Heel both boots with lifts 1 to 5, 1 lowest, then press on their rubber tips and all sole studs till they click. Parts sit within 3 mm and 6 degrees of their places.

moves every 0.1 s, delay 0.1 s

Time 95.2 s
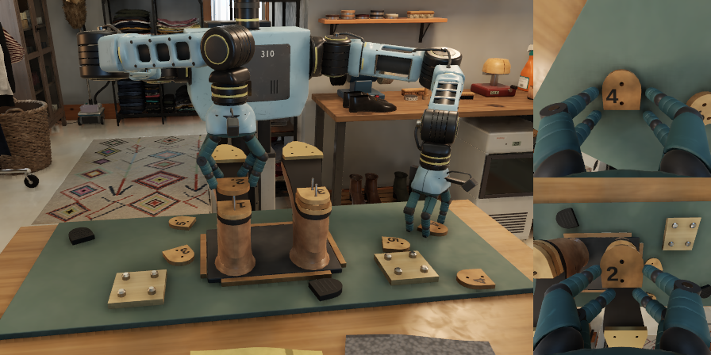C522 R485574441500600500401500488052t518466631i519534631m481523630r481483629e421527483 L588618481500600500432500427060t519538631i519462631m481462631r481538631e611544552

Lt500488500i500512500m500512500r500488500
hold
Lt500488500i500512500m500512500r500488500
Lt500499500i500502500m500502500r500499500
Lt500496499i500507499m500504499r500497499
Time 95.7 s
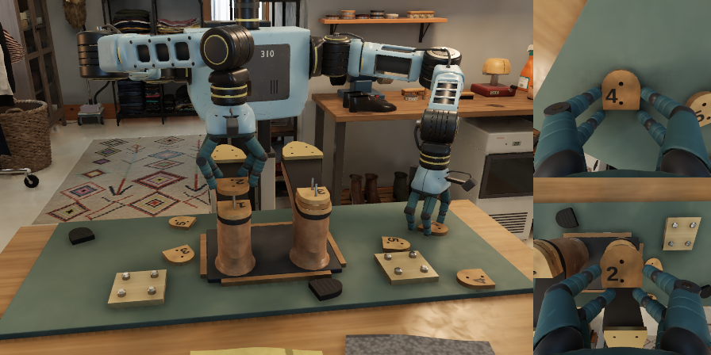C522 R485574442500600500401500488051t518466631i519534631m481523630r481483629e421527483 L588618481500600500432500427048t519531631i519466631m481469631r481528631e611544552

Lt500494498i500512497m500506498r500494498
Li500511498
Lt500492499i500513498m500508499r500494499
hold
hold
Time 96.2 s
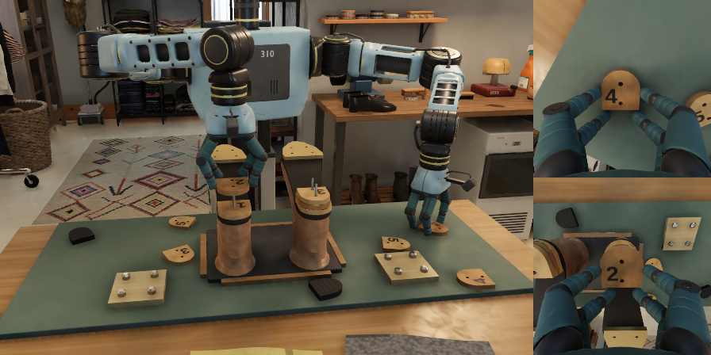C522 R485574441500600500401500488051t518466631i519534631m481523630r481483629e421527483 L588618481500600500432500427047t519530630i519466631m481477629r481521629e611544552

hold
L500501501
L500496501
L499489501
L499480501t500492499i500514498m500501500r500499500
L499476502
L499481502
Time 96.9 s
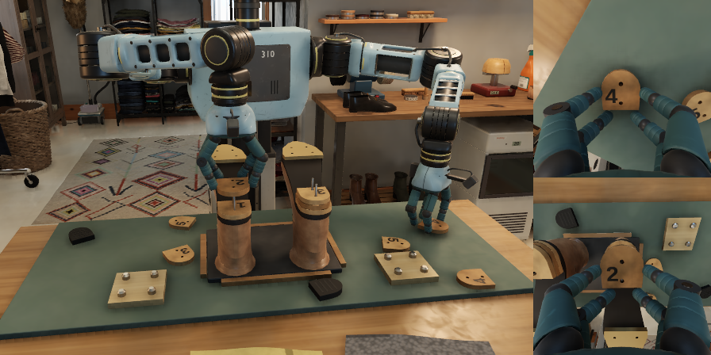C522 R485574441500600500401500488051t518466631i519534631m481523630r481483629e421527484 L588615481500600500432500427046t519530631i519467631m481480629r481519629e611544553

hold
hold
hold
R499508501 L499505500e499498497
R499515501 L499511501
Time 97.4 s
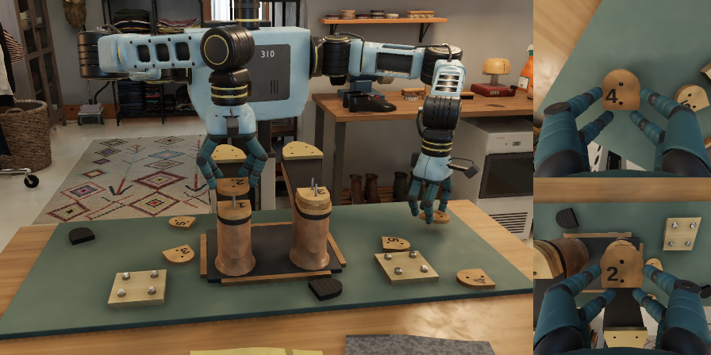C522 R485574441500600500401500488051t518466631i519534631m481523630r481483629e421527484 L588611481500600500432500426046t519530631i519467631m481480629r481519629e612542553

R499522501 L499516500
R499523501t500506500i500489499 L499516500t500494499i500510499
R499518501t500502500i500496500 L499513501t500498500i500503500
Rt500499500i500501500m500501500r500499500 L499508501t500501500i500499500m500499500r500501500
R499496501t500497500i500503500m500504500r500497500 Lt500503500i500497500m500496500r500503500
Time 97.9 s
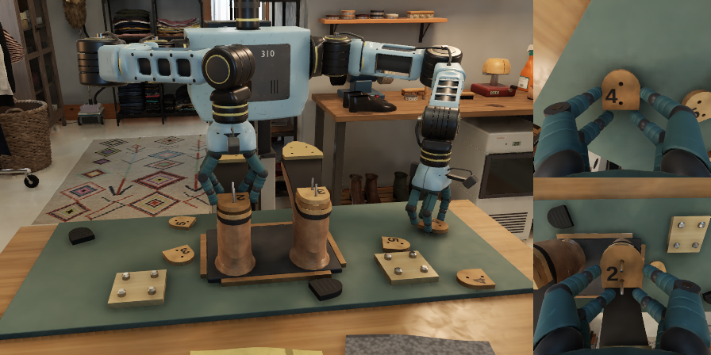C522 R485582441500600500401500488052t518466631i519534631m481523630r481483629e420531483 L588616481500600500432500427047t519530631i519467631m481480629r481519629e611543552

R498484502499501500500t500499500i500501500m500501500r500499500 L499500501t500501500i500500499m500499500r500501500
R493467502500506500500t500498500i500502500m500503500r500497500 L499494501t500502500i500498500m500497500r500503500
R483456504500514500500t500491500i500509500m500515501r500481502 L499488501t500508500i500492500m500485501r500516501
R462462509500527500500t500494500i500506500m500516501r500479502 L499481501t500507500i500493500m500484501r500517502
R442480514500539500500m500514501r500482501 L499477501i500498500r500515501
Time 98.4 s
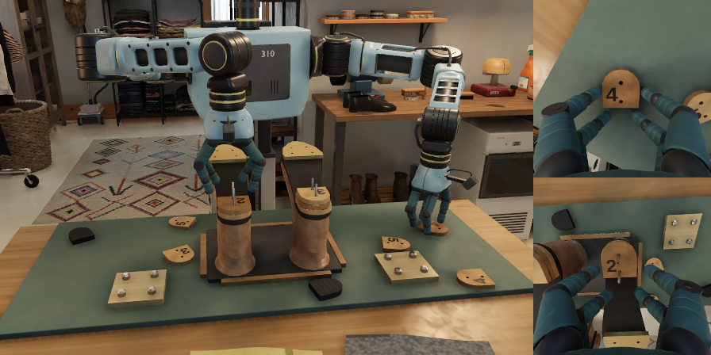C522 R484576441500600500400500492058t518463631i519537631m481526630r481480629e419527484 L588617481500600500432500427052t519533631i519464631m481477629r481521629e611543552

R432508517500548500500r500490500e440504521 L499479501500499500500m500493501r500508501
R433533517501553500500e442512524 L498484501
R445554516501555500500 L499491501
R459566515501554500500 Lm500499500r500501500
R478569513501548501500r500499500 L500499501
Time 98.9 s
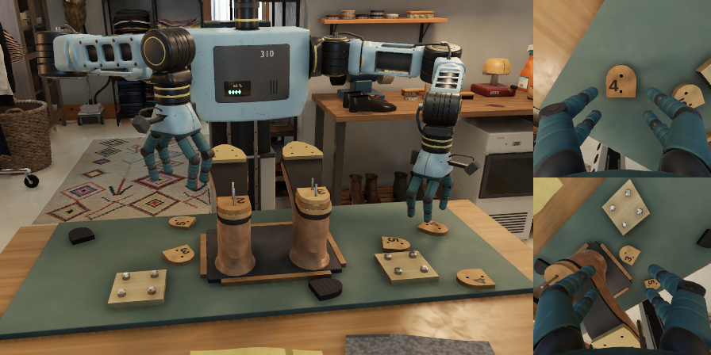C522 R458578448501600499419501558068t518458631i519542631m481541631r481459631e396529493 L588608481500600500433500426062t518539631i519461631m481462631r481538631e612541553

R493566510501540501500
R505555507500529501500
R510542505500519500500
R510526503
R507515502
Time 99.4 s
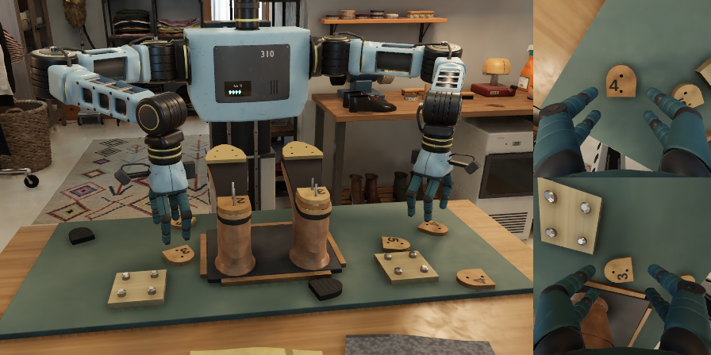C522 R454604451499600500462500593068t518458631i519542631m481541631r481458631e392538494 L588608481500600500433500426062t518539631i519461631m481461631r481539631e612541553

R503506501
hold
R500500501
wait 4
R500499501
hold
hold
R500504501t500501500i500499500r500501500 L500504501t500499500i500501500m500501500r500499500
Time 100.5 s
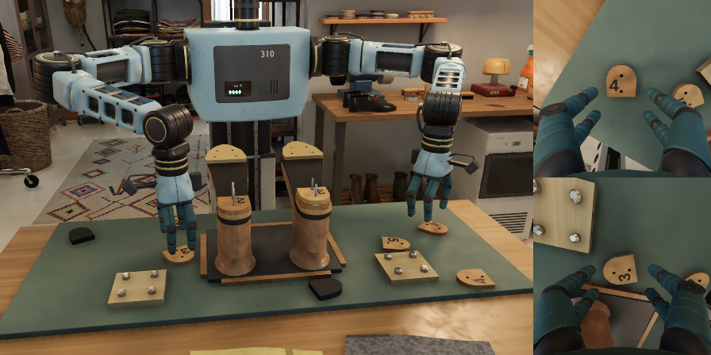C522 R456608451500600500465500594068t518458631i519542631m481541631r481458631e394539493 L588608481500600500433500426062t518539631i519461631m481461631r481539631e612541553

R500510501 L500510501
R500518501 L501518501
R500522501 L500523501
R500522501 L500522501
R499518501t500506500i500494500m500494500r500506500 L500518501t500494500i500506500m500506500r500494500
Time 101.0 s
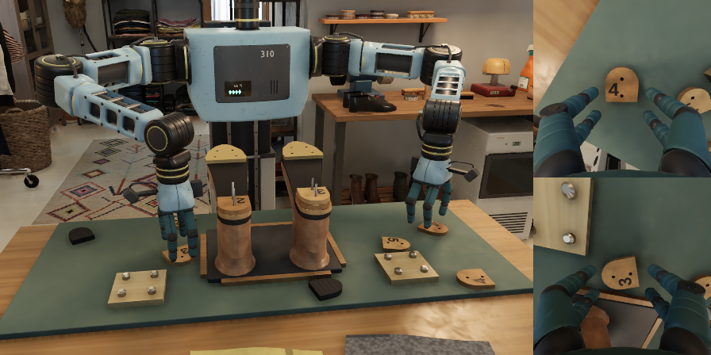C522 R457613451500600500465500594067t518458631i519541631m481541631r481459631e394541493 L589613481500600500433500426061t518538631i519461631m481462631r481538631e611543553

R499511501t500512500i500488500m500488500r500512500 L500510501t500488500i500512500m500512500r500488500
R499505502t500512500i500488500m500488500r500512500e503499498 Lt500488500i500512500m500512500r500488500
Rt500512500i500488500m500488500r500512500 Lt500488500i500512500m500512500r500488500
Rt500499500i500488500m500501500r500499500 L499503500t500498499i500503499m500502499r500499499
Rt500501499i500498499m500496499r500503499 Lt500495498i500508498m500505498r500496498
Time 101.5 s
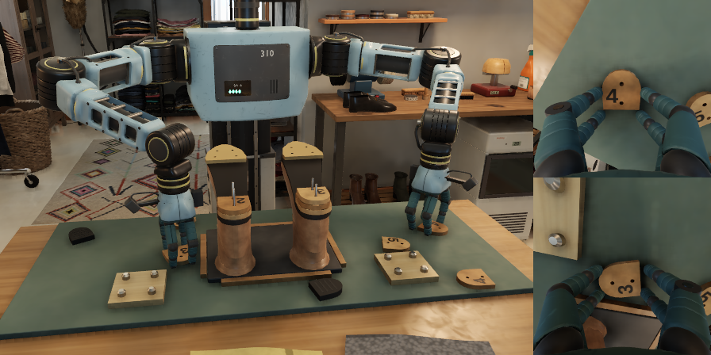C522 R457617452500600500465500594053t519467631i519537632m481534631r481467631e395542492 L589618481500600500433500426047t519531632i519467631m481468631r481528631e611544552

Rt500505499i500494499m500489498r500508499 Lt500494498i500511498m500505498r500495498
Rt500507499i500493499m500486498r500511499
Ri500492499r500511499 Lt500492499i500513498m500507499r500495499
Rt500506499i500492499m500487498
Ri500494499
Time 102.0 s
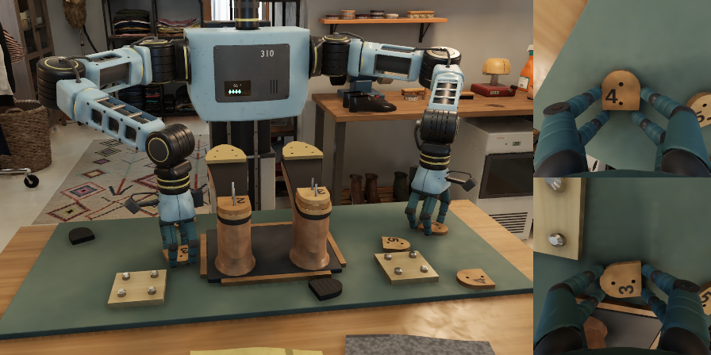C522 R457618452500600500465500594048t519469631i519533631m481534631r481468631e395542492 L589618481500600500433500426047t519530631i519467631m481475630r481521629e611544552

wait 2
Lt500492499i500514498m500501500r500498500
L500501500
L500495500
R500502501 L499487500
R500496501 L493472497500502500500
R499490501 L484458493500504500500
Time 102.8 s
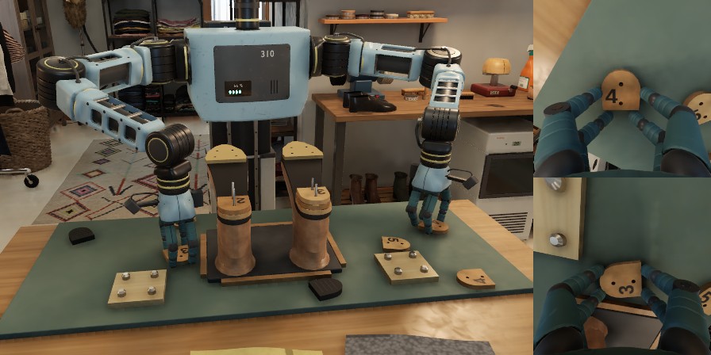C522 R457618451500600500465500594046t519469631i519532631m481534631r481469631e395542492 L589616481500600500433500426046t519530631i519467631m481480629r481517629e611544552

R499481501 L470449486500508500500e493483480
R499476501 L458446480500512500500e486480470
R499481501 L448448475500517500500
L444451472500519500500
L442453471500521500500
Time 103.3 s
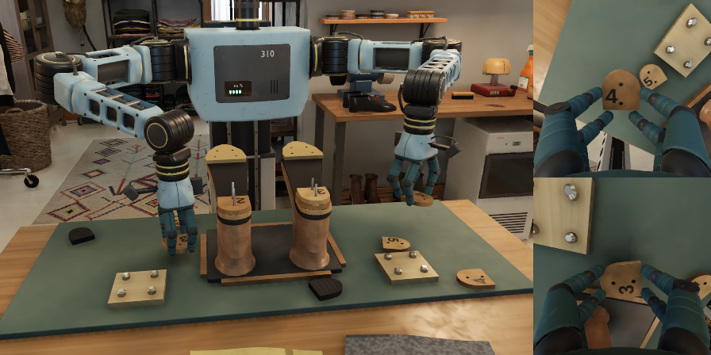C522 R457611451500600500465500594046t519469631i519532631m481534631r481469631e394540493 L576597474500600500424500435046t519530631i519467631m481480629r481517629e608537544

L440455470500521500500
L439458470500521500500
L438460470500521501500
L437464470500521501500
L437467469499519501500
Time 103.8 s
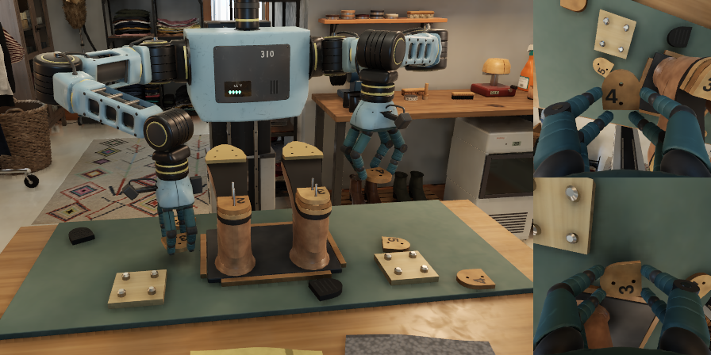C522 R457610451500600500465500594046t519469631i519532631m481534631r481469631e394540493 L548576459500600501406500465046t519530631i519467631m481480629r481517629e591530525

L439473470499516500500
L445480473499513500500
L456492480499509500500
L469501485499506500500
L483507491
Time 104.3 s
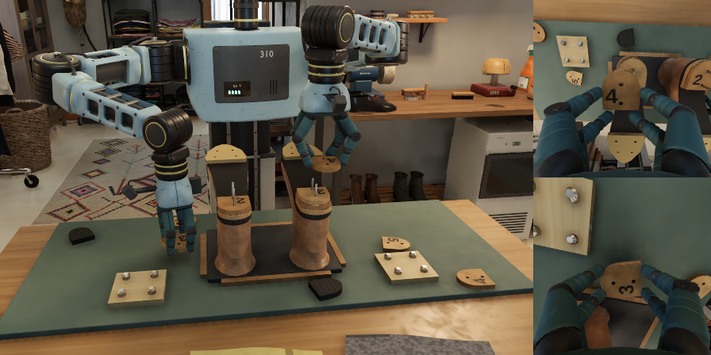C522 R456611451500600500465500594046t519469631i519532631m481534631r481469631e394540493 L525567448500600501401500485046t519530631i519467631m481480629r481517629e566525512

L493508496
hold
hold
L501501502499500501500
L501500502
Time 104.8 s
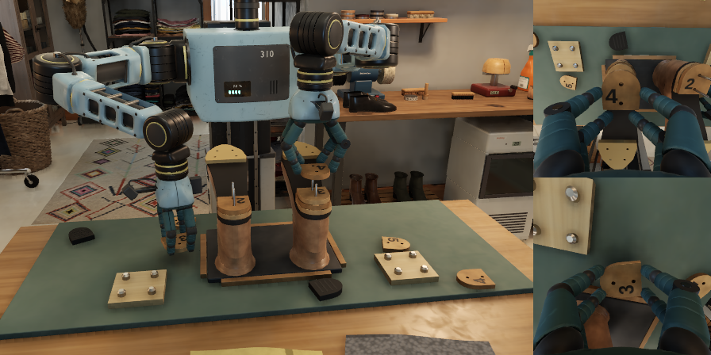C522 R456610451500600500465500594046t519469631i519532631m481534631r481469631e394540493 L520569445500600501401500487046t519530631i519467631m481480629r481517629e560526510

hold
hold
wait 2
L502500502
R502499502 L503500503
hold
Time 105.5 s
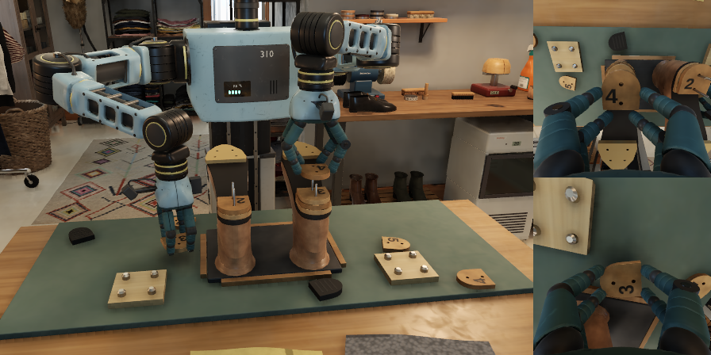C522 R456610451500600500465500594046t519469631i519532631m481534631r481469631e394540493 L520569446499600500401499487046t519530631i519467631m481480629r481517629e561526510

Ri501496500m501487498r501510498
R501499501
hold
hold
L500505501
L499510501
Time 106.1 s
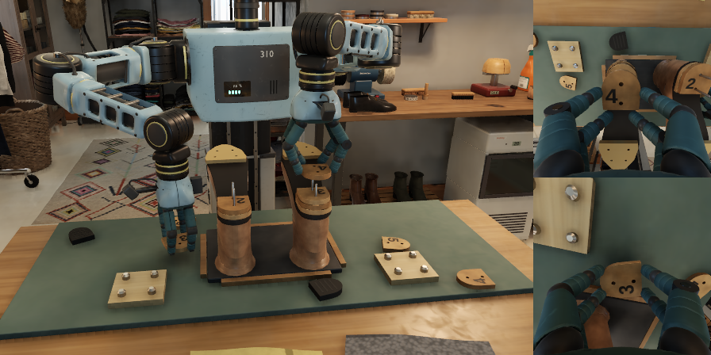C522 R457610451500600500465500594046t519470631i519532631m481534631r481469631e394540493 L521570446499600500401499487046t519530631i519467631m481480629r481517629e561526511

L499513501
Ri501495499m501487498r501510498 L500511502
L501507502
hold
hold
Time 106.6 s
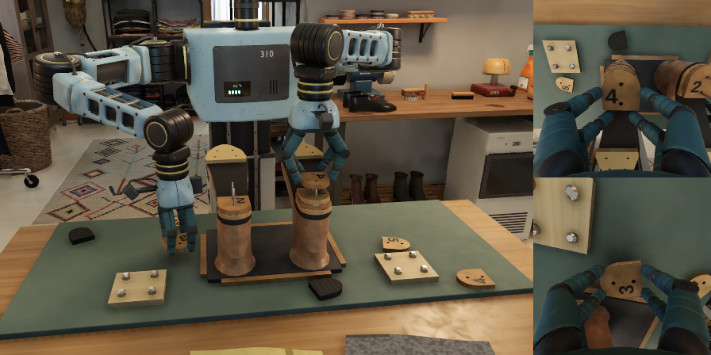C522 R457610451500600500465500594046t519470631i519532631m481534631r481469631e394540493 L520574446499600500401499487046t519530631i519467631m481480629r481517629e562528510

hold
hold
R501492501500501500500 L501503502
R501483501 L501507502
R501466501500503500500 L501510501
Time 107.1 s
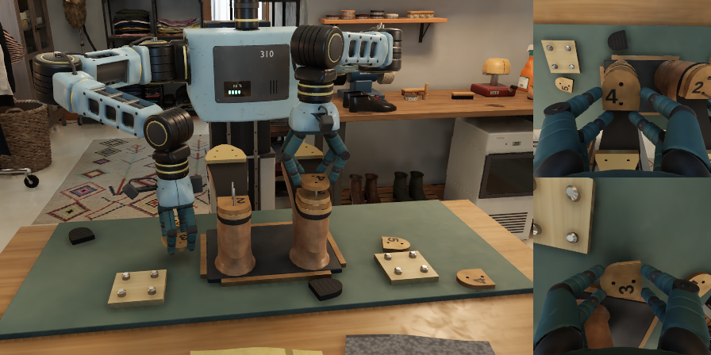C522 R457609451500600500466500594046t519469631i519532631m481534631r481469631e394540493 L520575446499600500401499487046t519530631i519467631m481480629r481517629e562528510

R501452501500505500500 L501510501t500494499i500510499
R502436501500508500500 L501508502t500498500i500504500
R505426499500510501500i501495500m501487498r501510498 Lt500501500i500499500m500499500r500501500
R512422495500512501500i501495500m501487498r501510498e516470494 L501497501t500503500i500497500m500497500r500503500
R522424491500513501500i501495500m501487498r501510498 L503488502t500501500i500500499m500499500r500501500
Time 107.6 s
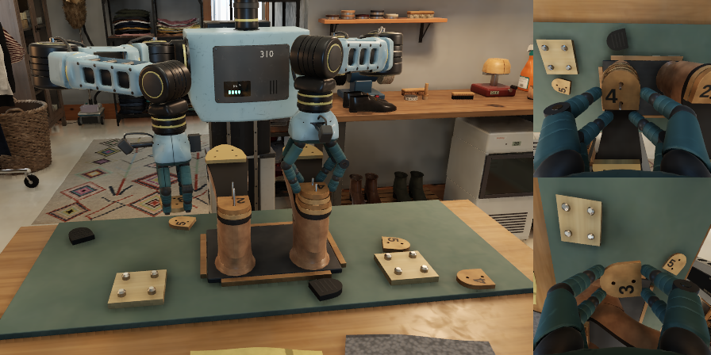C522 R457589451500600500473500596046t519470631i519532631m481534631r481469631e393533494 L520578446499600500401499488048t518531631i519466631m481480629r481517629e562530510

R538437483500513500500i501495499m501487498r501510498 L510476505t500502500i500498500m500497500r500503500
R552453477500512500500i501495499m501487498r501510498 L522470509500502500500t500506500i500494500m500487501r500515501
R560473473500511500500i501495499m501487498r501510498 L541475514500504500500t500505500i500497500m500486502r500517502
R559490474500509500500i501495499m501487498r501510498 L557487519500507500500i500499500m500488502
R546506480499507500500i501495499m501487498r501510498 L566504522500509500500m500493501r500508501
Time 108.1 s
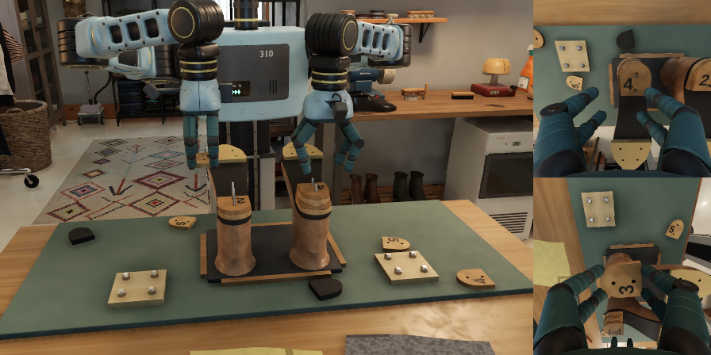C522 R475564442500600501493499600046t519470631i519532631m481534631r481469631e412522487 L529569448500600500400500490059t518537631i519462631m481468631r481531630e568526512

R531515487i501495500m501487498r501510498 L567518524500510500500
R515517494i501495500m501487498r501510498 L563532523501510499500e548514529
R504513498499501499500i501495500m501487498r501510498 L556543521501511499500
Ri502495499m501487498r501510498 L547553517501511499500r500501500
R498503501i502495499m502487498r502510498 L538560514501510500500
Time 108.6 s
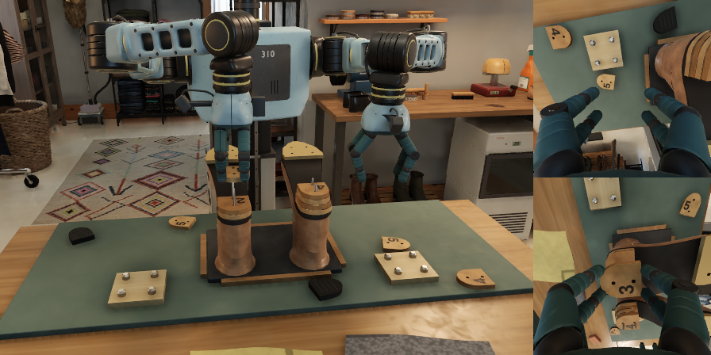C522 R486569437500600500498500600046t519470631i519532631m481534631r481469631e426523484 L556580457500600500400500505059t518537631i519462631m481463631r481537631e590530524

Ri502495499m502487498r502510498 L526560510500508500500
Ri502495499m502487498r502510498 L517555508500506500500
R500500501i502495499m502487498r502510498 L509543505500505500500
Ri502495499m502487498r502510498 L504533503
Ri502495500m502487498r502510498 L501521501
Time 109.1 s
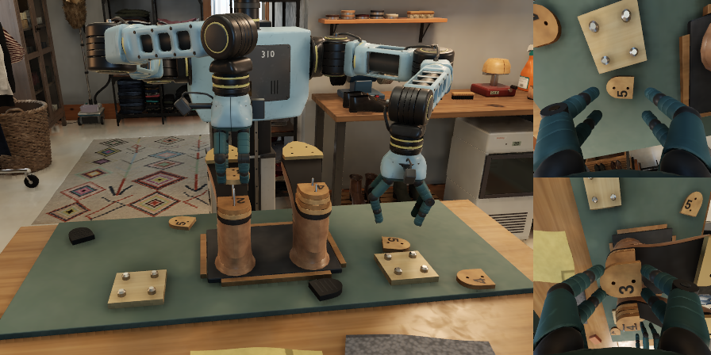C522 R486569437500600500498500600046t519470631i519532631m481534631r481469631e425524484 L566604460499600500401499516059t518537631i519462631m481463631r481537631e598540530

Ri502495500m502487498r502510498 L499513501
Ri502495500m502487498r502510498
Ri502495499m502487498r502510498
Ri502495499m502487498r502510498
Ri502495499m502487498r502510498
Ri502495499m502487498r502510498 L500500501
Ri502495499m502487498r502510498
Ri502495499m502487498r502510498
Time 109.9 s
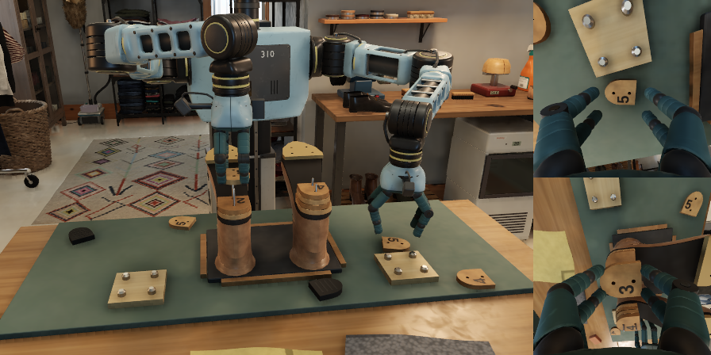C522 R486569437500600500498500600046t519470631i519532631m481534631r481469631e425524484 L566608460499600500401499517059t518537631i519462631m481463631r481537631e597543530

Ri502495500m502487498r502510498
Ri502495500m502487498r502510498
Ri502495500m502487498r502510498
Ri502495499m502487498r502510498
R498499502i502495499m502487498r502510498 L498499501
Ri502495499m502487498r502510498
R497499501i502495499m502487498r502510498
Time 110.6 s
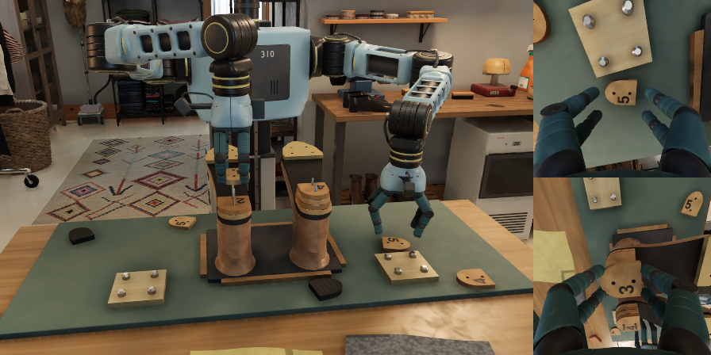C522 R486569437500600500498500600046t519470631i519532631m481534631r481469631e425524484 L566609460499600500401499517059t518537631i519462631m481463631r481537631e597543530

R498500501i502495499m502487498r502510498
Ri502495499m502487498r502510498 L499499501
Ri502495499m502487498r502510498
Ri502495500m502487498r502510498
R499502501i502495500m502487498r502510498 L499501501i500501500m500501500r500499500
R499507501i502495500m502487498r502510498 L499506501
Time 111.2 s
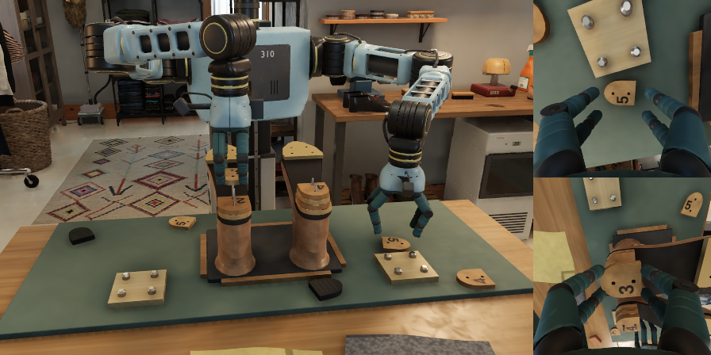C522 R485570437500600500498500600046t519470631i519532631m481534631r481469631e425524484 L566608460499600500401499517059t518537631i519462631m481463631r481537631e597543530

R499511501i502495499m502487498r502510498 L499513501
R499512501i502495499m502487498r502510498 L500521501i500501500
R499510501i502495499m502487498r502510498 L500523501
Ri502495499m502487498r502510498 L500521502
Ri502495499m502487498r502510498 L499514502
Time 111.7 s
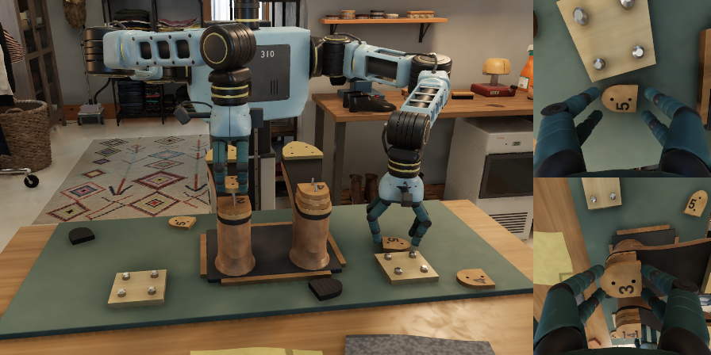C522 R485574437500600500498500600046t519470631i519532631m481534631r481469631e424526483 L566615460499600501401499517058t518537631i519463631m481464631r481536631e597546529

Ri502495499m502487498r502510498 L499507501
Ri502495499m502487498r502510498
Ri502495500m502487498r502510498
Ri502495500m502487498r502510498 L499502501500500500500t500488500i500512500m500512500r500488500
Ri502495500m502487498r502510498
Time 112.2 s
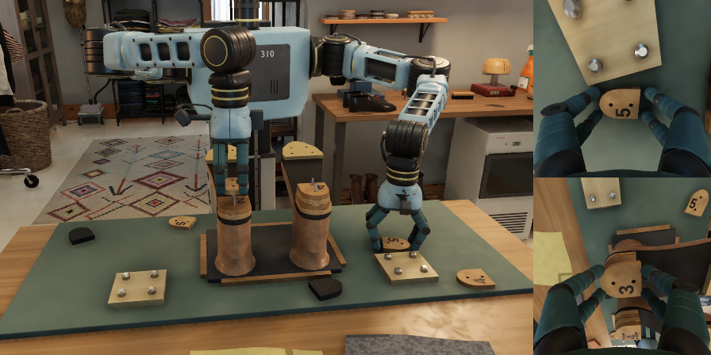C522 R485574437500600500498500600046t519470631i519532631m481534631r481469631e424526483 L566618460500600500401500517058t518537631i519463631m481463631r481536631e596547529

Ri502495499m502487498r502510498 Lt500488500i500512500m500512500r500488500
Ri502495499m502487498r502510498 Lt500498499i500502499m500504499r500497499
Ri502495499m502487498r502510498 Lt500496498i500507498m500509498r500492498
Ri502495499m502487498r502510498 Lt500495499i500509498m500511498r500490498
Ri502495499m502487498r502510498 Lr500489498
Ri502495499m502487498r502510498 Lt500495499
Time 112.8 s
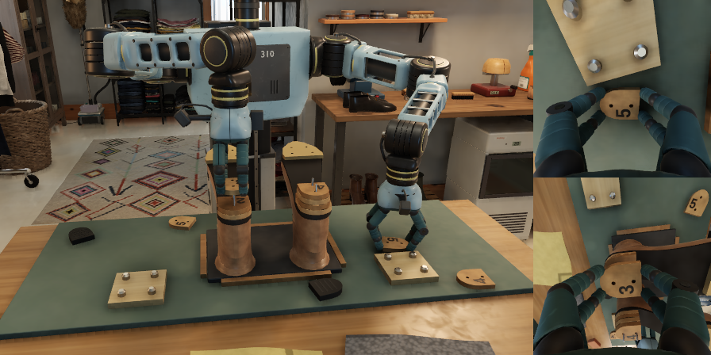C522 R485574437500600500498500600046t519470631i519532631m481534631r481469631e424526483 L566618460500600500401500517043t518530631i519471631m481469631r481530631e596547529

Ri503495499m502487498r502510498
Ri503495499m502487498r502510498
Ri503495500m502487498r502510498
Ri503495500m502487498r502510498
Ri503495500m502487498r502510498 L500499501
Ri503495499m502487498r502510498 L500493501
